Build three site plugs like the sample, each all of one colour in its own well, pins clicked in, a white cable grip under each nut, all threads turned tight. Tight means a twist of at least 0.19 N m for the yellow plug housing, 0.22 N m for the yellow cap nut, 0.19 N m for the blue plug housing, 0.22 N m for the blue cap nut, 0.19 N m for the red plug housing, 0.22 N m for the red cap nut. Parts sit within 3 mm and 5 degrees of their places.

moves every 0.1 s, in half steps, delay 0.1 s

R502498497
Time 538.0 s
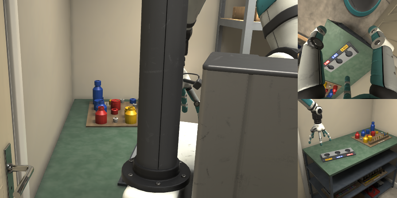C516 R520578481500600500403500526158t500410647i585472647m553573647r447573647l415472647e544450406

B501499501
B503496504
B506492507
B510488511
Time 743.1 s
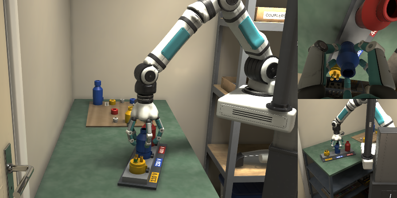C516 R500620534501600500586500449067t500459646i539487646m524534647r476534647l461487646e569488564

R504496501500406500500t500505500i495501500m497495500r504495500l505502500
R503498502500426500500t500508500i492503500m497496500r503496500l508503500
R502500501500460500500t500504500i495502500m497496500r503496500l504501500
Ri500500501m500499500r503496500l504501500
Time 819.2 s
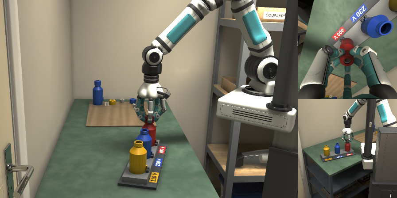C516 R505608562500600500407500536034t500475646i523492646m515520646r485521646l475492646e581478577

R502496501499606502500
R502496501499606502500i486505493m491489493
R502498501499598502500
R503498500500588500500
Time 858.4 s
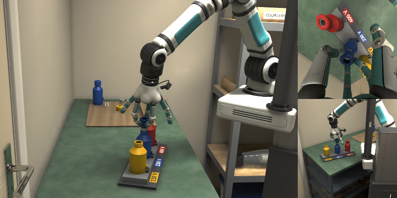C516 R501601533492598518480516404033t500476646i590471645m514520646r486520646l406470644e580481563

R502498501
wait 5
R502498504
hold
hold
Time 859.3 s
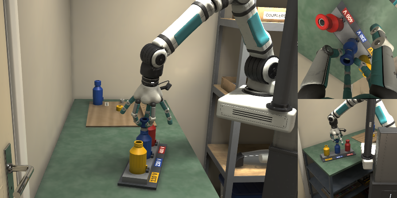C516 R501601533492598518480516403033t500476646i590471645m514520646r486520646l406470644e580482563

hold
R502498501499500502500
R502502501492500501500
R502506504489500501500
R502508504
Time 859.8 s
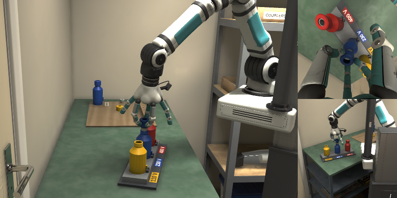C516 R501601533492598516479514403033t500476646i590471645m514520646r486520646l406470644e580481564

R503510500497500500500
R503510500t500518490r513484489
R502510501
R502510501
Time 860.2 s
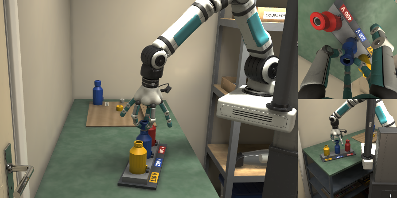C516 R501604533492599512479510403033t500476646i590471645m514520646r486520646l406470644e579481564

R502510501
R502508501
R502508501
hold
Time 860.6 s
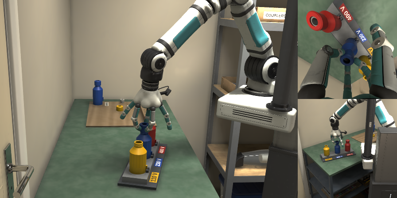C516 R501606533492599512479511403033t500476646i590471645m515520646r486521646l406470644e578482564

hold
hold
R502500501500494500500t500512494m491491494r508489494
R502498501500490500500t500503499m498498499r502497499
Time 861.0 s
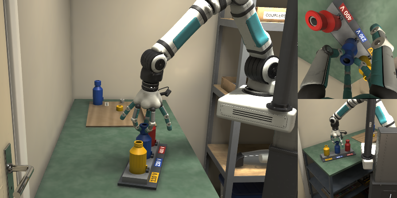C516 R501606533491599512480510403033t500475646i590471645m515520646r486520646l406470644e578482563

R502498501500492500500t500499500m501500500r500501500
Rm501501500r500501500
hold
Rt500500499m500501500r500501500
Rt500497500m502503500r498503500
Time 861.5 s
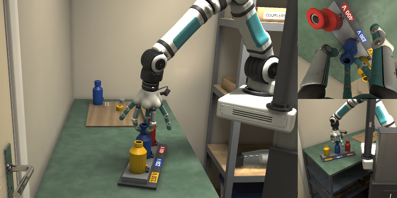C516 R501606533491599512484511402037t500473646i590471645m516521646r485522647l406470644e578482563

Rt500496500m503504500r497504500
Rm502503500r498503500
Ri510497495l492497495
Ri516495490m501501500r499501500l487495491
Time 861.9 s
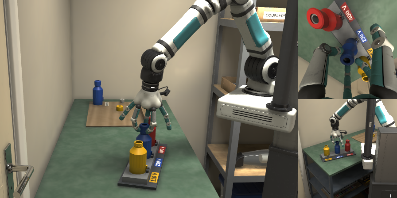C516 R501606533491599512484511402045t500469646i590471645m518525646r482525647l406470644e578482563

R504488501t500499500i515495489l487495490
R504476501l490497492
R502466501i507498495m500501500l493498494
R502462501l495498495
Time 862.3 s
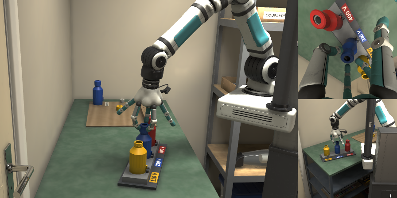C516 R501603533491599512484511402047t500468646i603467638m519525646r482526647l392465633e579481564

R502468501l497499497
R502478501i506498495l498499498
R502490501i505498495
hold
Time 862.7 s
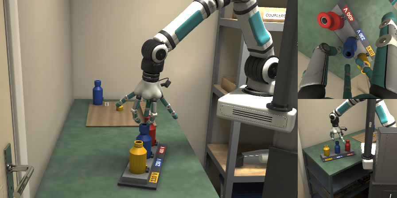C516 R501598533491599512484510402048t500468646i610464632m519526646r482526647l388463630e582480565

Ri502499497
Ri503499498
Ri502499498
Ri503499497
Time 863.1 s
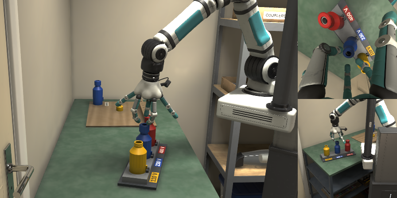C516 R501598533491599512484511402048t500468646i611464631m519526646r482526647l387463629e582480566

Rt500499501r499501500
Rt500491503i498501502m505507502r495507502l503501503
Rt500473506i488504509m516522505r484522505l512504509
Rt500459503i479507514m527537503r473536503l521507514
Rt500455498i477508514m528539498r472539498l523508514
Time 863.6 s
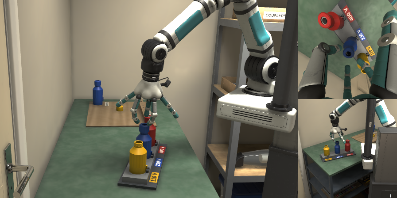C516 R501598533491599512484511402067t500457650i609464633m524533649r476533649l391464633e582480565

Rt500469495m520527495r480527495
Rt500482495
Rt500494498
hold
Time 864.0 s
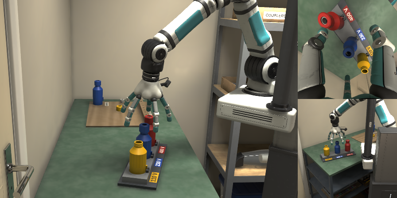C516 R501598533491599512484511402158t500412647i587472646m552571648r449571648l413472646e582480565

hold
R502496501501492498500
R502496501501480496500t500502499i498501500m499499499r501499499l502501500
R502498501501462493500t500505500i494502500m497496500r503496500l506502500
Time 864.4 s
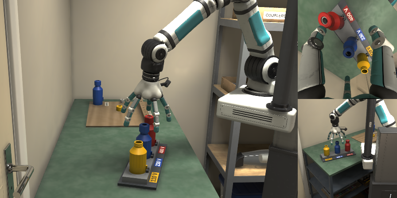C516 R501598533491599512486511402158t500410647i586472646m553573647r447572647l414472646e582480565

R502500501501446493500t500508500i492502500m495494500r505494500l508503500
R502500501502434491500t500510500i491503500m494492500r505492500l509503500
R503500502500428490500t500510500i490503500m494492500r506492500l510503500
R503500502499428489500t500507500i490503500m494491500r506492500l510503500
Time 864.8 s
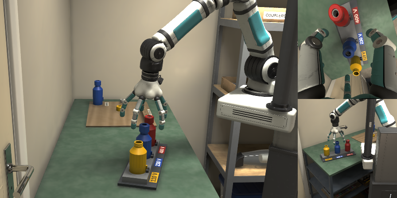C516 R501598533493599510523512403146t500419647i577475647m548566647r452566647l423475647e582480566

R500500503499426492500t500506500i490503500m494491500r506492500l510503500
R502502501499426492500t500505500i490503500m494491500r506492500l511503500
R502502501498426493500t500506500i489503500m493491500r506491500l511503500
R502500501498426493500t500507500i489504500m493491500r506491500l511503500
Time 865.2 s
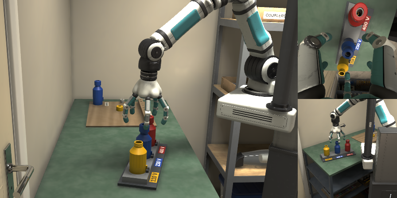C516 R501598533496600506570507429123t500428647i565479647m540555647r460556647l435479647e581480567

R500500503498426493500t500508500i489504500m493491500r506491500l511504500
R502500501496430495500t500508500i489504500m493491500r506491500l511504500
R502500501495436496500t500508500i489503500m493491500r507491500l511504500
R503500502497446498500t500508500i489503500m493491500r507491500l511504500
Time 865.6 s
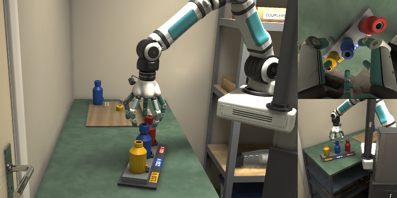C516 R500599533499600503597502475100t500437647i552483647m532544647r467545647l448483647e580480567

R503500502497456498500t500509500i489504500m493490500r507491500l511504500
R502500501498470499500t500510500i489504500m493490500r507490500l511504500
R502500501500482500500t500510500i489504500m493490500r507490500l511503500
R502498501500492500500t500511500i494502500m497495500l505501500
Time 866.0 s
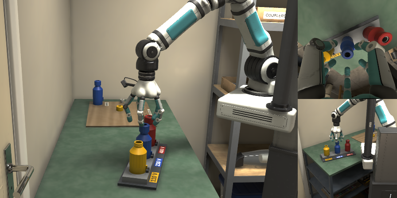C516 R501599534500600500600500508074t500448647i539487647m524533647r475534647l461488647e579481568

Rt500511500i494502500m497495500r504495500l506502500
Rt500511500r503496500
Rt500502499i498501499m498498499r502498499l502501499
Rt500506497i490503496m494492496r506491496l510503496
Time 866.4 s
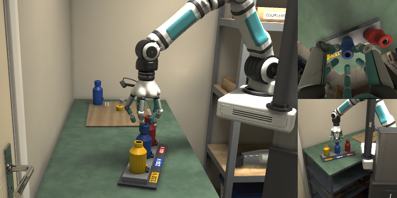C516 R500599534500600500599500512053t500462647i531490647m520526647r481527647l469490647e579481568

Rt500502500i499500500m499499500r500499500l501500500
Rt500503501
Rt500502502
Rt500504499i495502498m497496498r503496498l505502498
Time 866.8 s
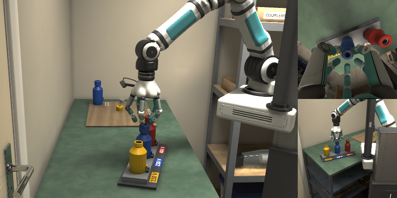C516 R500599534500600500599500512046t500466646i528491646m517524646r482523646l472491646e579481568

R503502500t500502500i501500500m501501500r500501500l499500500
R503514500
R504526501t500501500i501500501m500500501r500500501l499500501
R503530502t500504500i496501500m498497500r503497500l503501500
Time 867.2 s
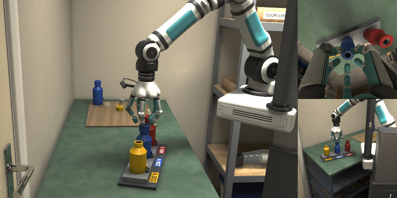C516 R501601533500600500599500511044t500469647i528491646m517524646r483524646l472491646e578481567

R502524501t500505500i496501500m497496500r503496500l504501500
R502514501t500505500i496501500m497496500r503496500l504501500
Rt500505500i496501500m497496500r503496500l504501500
Rt500501500i501500500m500501500r500500499l504501500
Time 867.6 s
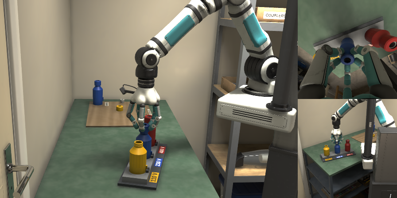C516 R500606533500600500599500511037t500473647i526492647m516521647r485521647l475492646e576483566

Rt500504498i493502497m495494497r504494497l506502498
Rt500512494i482506491m488484490r511484490l516505491
Rt500515492i478507488m486481487r513481488l520506488
Ri480507489m487482488l519506489
hold
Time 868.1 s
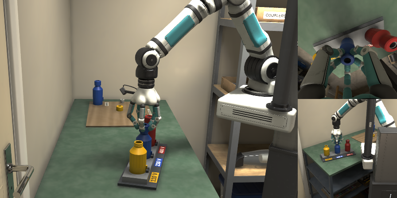C516 R501606533500600500599500511033t500475646i524492646m514520646r486520646l477492646e576483566

R502496501500506500500t500513494i482506490m489484490r512484490l517506491
R502498501500532500500t500511495i484505492m490486492r511486492l515506492
R502498501500562500500t500510495i485504492m491487492r510487492l514505492
R502498501500586500500i486504493m491488493r508487493l513504493
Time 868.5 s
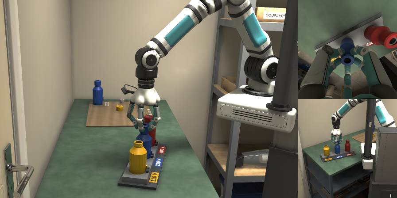C516 R501606534500600500600500496033t500475646i524492646m515520646r486520646l477493646e576483566

R502498501500600500500i485505492m490487492r509486492
R503498502499606502500t500511495i484506492m489486492l515505493
R503498502499608502500t500513494i483506491m488485490r510484491l516505491
R504498501500608500500t500512494m489485491r510485491l516505492
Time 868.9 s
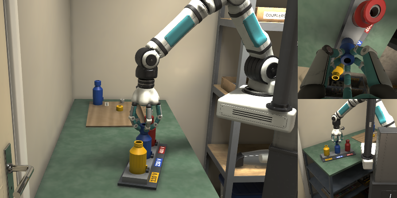C516 R501606534500600500572500430033t500475646i524492646m515520646r486520646l477493646e576483566

R503498500500608500500
R503498500500608500500m489486491
R503498502500608500500
R503498502500608500500
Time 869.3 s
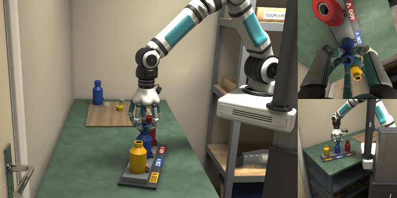C516 R501606534500600500501500400033t500475646i524492646m515520646r486520646l477492646e576483566

R504498501500608500500
R503498500500608500500
R503498500500608500500
R503498500500608500500
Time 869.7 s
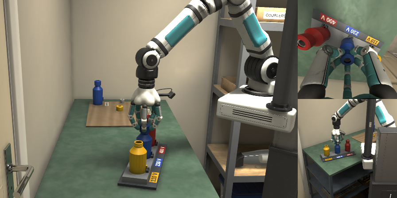C516 R501607534500600500430500429033t500475646i524492646m515520646r486520646l477492646e576483566

R504498501500608500500
R504498501500610500500
R503498500500610500500
R503498500500608500500
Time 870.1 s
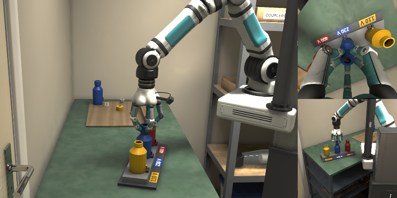C516 R501607534500600500400500501033t500475646i524492646m515520646r486520646l477492646e576483566

R502498501500608500500
R502498501499608502500
R503498500499608502500
R503496500500608500500
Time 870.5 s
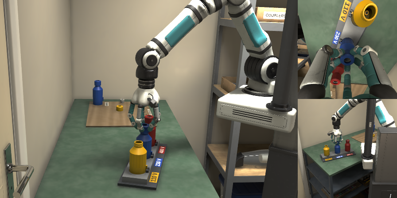C516 R501607534500600500430500572033t500475646i524492646m515520646r486520646l477492646e576483566

R503496500500608500500
R502498501500608500500
R502498501500608500500
R502498501499608502500t500511495i484506492r510486492l515506492
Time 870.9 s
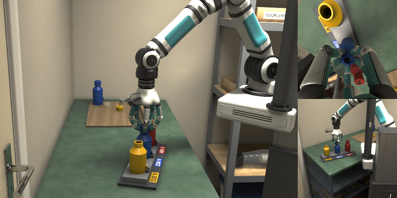C516 R501607533500600500502500600033t500475646i524492646m515520646r486520646l477492646e576483566

R502496501499608502500
R502496501500600500500
R500498500500588500500i485506492m490486492r509486492l515505492
R503498500500560500500t500505498i492503497m495493497r504493497l507502497
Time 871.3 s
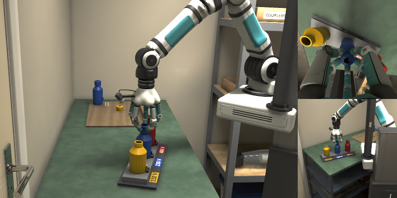C516 R501607534500600500569500572033t500475646i524492646m515520646r486520646l477493646e576483566

Rt500499500i500500501m499500500r500500501l500500501
Ri501500500m500501500r500501500l499500500
R502498501r500500499
Rt500500499i500500499m500500499r500500499l499500499
Rt500498499i501499499m501501499r499501499
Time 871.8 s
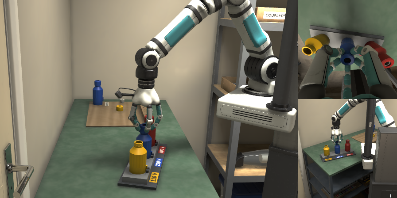C516 R501607533500600500581500558037t500473646i526492646m516522647r485522647l475492646e576483566

Rt500496500i504499500m502503500r497503500l496499500
Ri504499500m502503500r497503500l497499500
Ri502499500r499502500
Rr499502500
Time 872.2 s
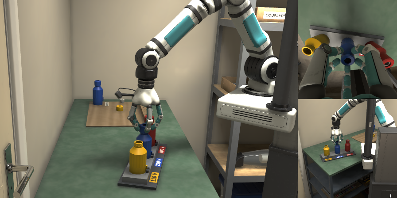C516 R501607533500600500581500558044t500470646i529491646m518524646r482524646l472491646e576483566

Ri501500500m501501500r499501500l499499500
R503498500500480500500t500499500l499499500
R503498500500450500500
R502498501500420500500
R503498502499402502500l499500500
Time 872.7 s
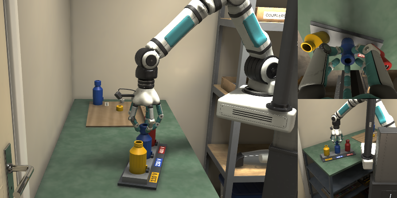C516 R501607533500600500571500571046t500469646i530491646m519525646r482525646l471490646e576483566

R503498502499394502500
R502498501500392500500
R502498501500390500500
R503498500500390500500
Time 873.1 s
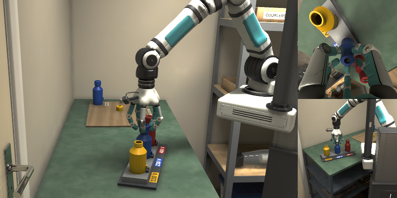C516 R501607533500600500503500600047t500469646i530491646m519525646r482525646l470490646e576483566

R502498501500390500500
R502498501500392500500
R503498502500392500500
R504498501500390500500
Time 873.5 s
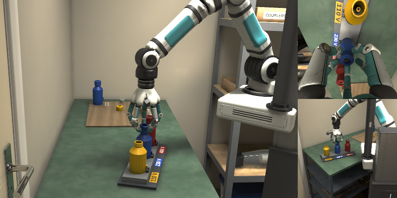C516 R500607533500600500430500572047t500469646i530491646m519525646r482525646l470490646e576483566

R503498500500390500500
R502498501500390500500
R502498501500390500500
R502498501500392500500
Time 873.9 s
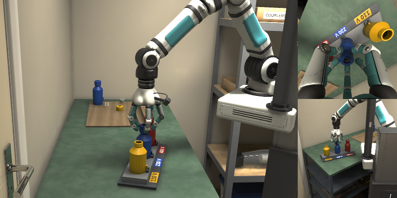C516 R501607533500600500400500499047t500469646i530491646m519525646r482525646l470490646e576483566

R502498501500392500500
R502498501500390500500
R503498500500390500500
R504498501500390500500
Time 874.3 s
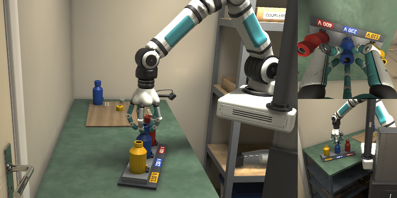C516 R500607533500600500431500428047t500469646i530491646m519525646r482525646l470490646e576483566

R503498502500390500500
R502498501500392500500
R502498501500392500500
R503498500500390500500
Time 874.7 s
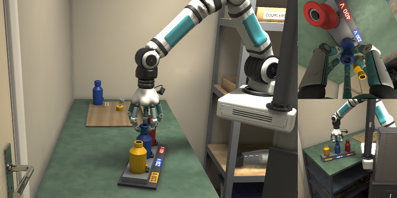C516 R501607534500600500504500400047t500469646i530491646m519525646r482525646l470490646e576483566

R503498500499390502500
R502498501499390502500
R503498502500392500500
R503498502500392500500
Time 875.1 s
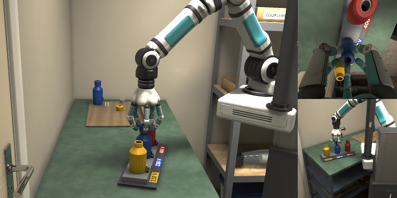C516 R501607533500600500575500433047t500469646i530491646m519525646r482525646l470490646e576483566

R503498500500394500500t500501500i499500500m499498500r501498500l501500500
R502498501500406500500t500505500i495501500m497496500r503496500l505501500
R502498501500426500500t500508500i492502500m495493500r505493500l508502500
R502498501499460502500i494502500m497496500r503496500l509503500
